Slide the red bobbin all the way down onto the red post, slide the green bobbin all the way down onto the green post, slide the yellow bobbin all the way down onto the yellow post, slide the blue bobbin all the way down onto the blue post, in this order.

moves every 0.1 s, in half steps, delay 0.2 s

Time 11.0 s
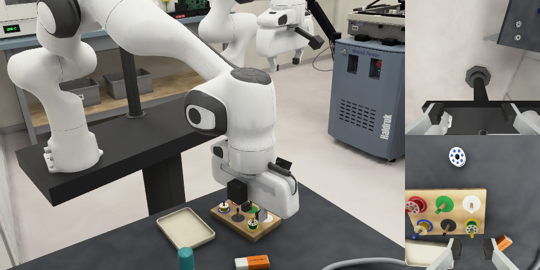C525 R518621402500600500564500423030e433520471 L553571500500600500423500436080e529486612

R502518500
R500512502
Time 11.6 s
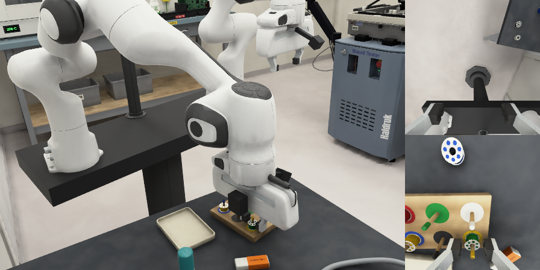C525 R518626403500600500564500423030e434523470 L553571500500600500423500436080e529486612

hold
hold
hold
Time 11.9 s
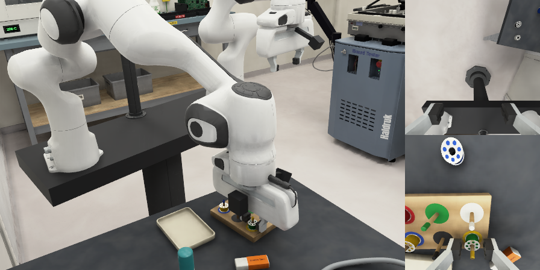C525 R518627403500600500564500423030e434523470 L553571500500600500423500436080e529486612

hold
hold
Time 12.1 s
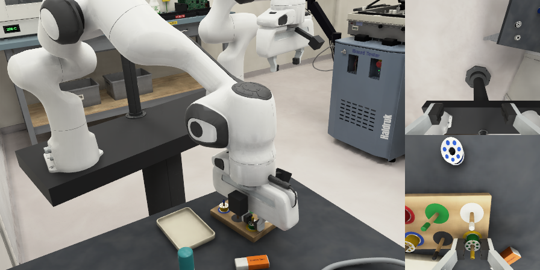C525 R518627403500600500564500423020e434523470 L553571500500600500423500436080e529486612

R500492500
R500480500
R500470500
R500466500
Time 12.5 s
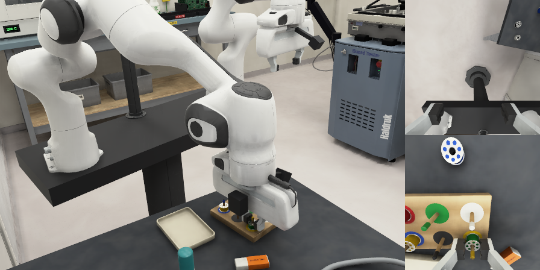C525 R518626403500600500564500423020e434523470 L553571499500600500423500436080e529486612

R500470498
R499476502
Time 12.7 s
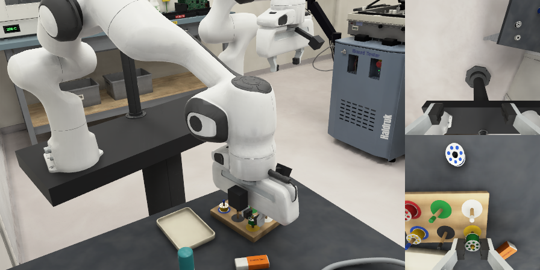C525 R518623403500600500564500423020e434521470 L553571500500600500423500436080e529486612

R500482518
R503482538
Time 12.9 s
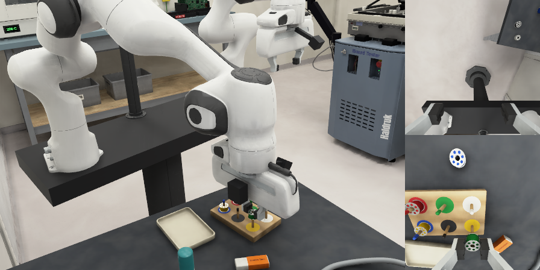C525 R518619403500600500564500423020e433520471 L553571500500600500423500436080e529486612

R506492558
R503506565
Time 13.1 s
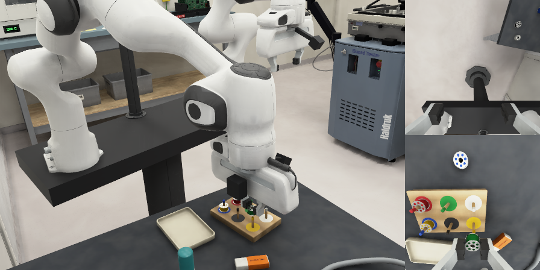C525 R518617405501600500564500423020e432516473 L553571500500600500423500436080e529486612

R503514549
R502514524
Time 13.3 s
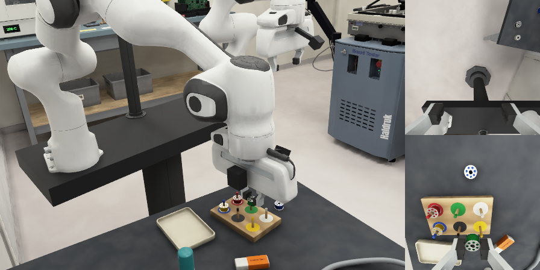C525 R519616410501600500564499423020e432514475 L553571500500600500423500436080e529486612

R500510508
hold
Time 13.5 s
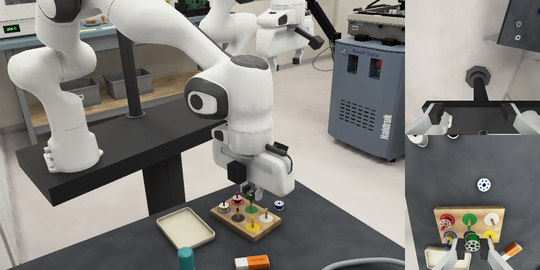C525 R519618417500600499564499423020e432512477 L553571500500600500423500436080e529486612

hold
hold
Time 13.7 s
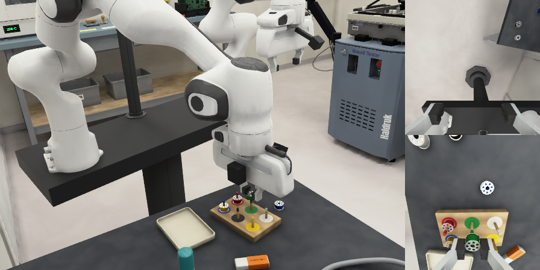C525 R519619418500600500564500423020e432513477 L553571500500600500423500436080e529486612

R500504502
R502506501
R502510501
